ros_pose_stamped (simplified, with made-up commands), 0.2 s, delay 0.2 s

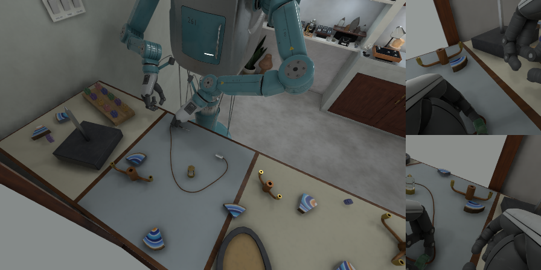R 417 -21 888, 0 42 -91, 100 2 1, 7, tips 18 31 106, 18 63 108, 6 43 74. L 412 54 839, 1 -47 -88, -100 -2 -1, 10, tips 16 -30 124, 15 -65 125, 6 -45 64. Base. Camera 832 396 1415, -57 -28 -77, -50 86 6
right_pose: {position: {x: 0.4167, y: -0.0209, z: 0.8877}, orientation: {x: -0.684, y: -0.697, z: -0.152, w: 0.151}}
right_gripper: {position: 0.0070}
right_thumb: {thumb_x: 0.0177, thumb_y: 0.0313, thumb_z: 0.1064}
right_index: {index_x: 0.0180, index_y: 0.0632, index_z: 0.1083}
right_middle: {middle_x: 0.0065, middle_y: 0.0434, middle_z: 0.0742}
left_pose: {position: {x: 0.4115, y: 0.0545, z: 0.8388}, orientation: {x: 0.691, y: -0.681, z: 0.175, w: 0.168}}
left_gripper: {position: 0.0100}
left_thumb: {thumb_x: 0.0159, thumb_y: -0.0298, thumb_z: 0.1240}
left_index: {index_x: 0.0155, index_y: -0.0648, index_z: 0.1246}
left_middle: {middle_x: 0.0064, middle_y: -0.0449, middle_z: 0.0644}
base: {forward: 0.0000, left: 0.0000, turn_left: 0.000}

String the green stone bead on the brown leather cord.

right_pose: {position: {x: 0.4166, y: -0.0210, z: 0.8874}, orientation: {x: -0.684, y: -0.697, z: -0.152, w: 0.151}}
right_thumb: {thumb_x: 0.0177, thumb_y: 0.0311, thumb_z: 0.1064}
right_index: {index_x: 0.0180, index_y: 0.0631, index_z: 0.1083}
right_middle: {middle_x: 0.0065, middle_y: 0.0435, middle_z: 0.0738}
left_pose: {position: {x: 0.4111, y: 0.0546, z: 0.8383}, orientation: {x: 0.691, y: -0.681, z: 0.175, w: 0.168}}
left_gripper: {position: 0.0143}
left_thumb: {thumb_x: 0.0157, thumb_y: -0.0264, thumb_z: 0.1242}
left_index: {index_x: 0.0155, index_y: -0.0682, index_z: 0.1248}
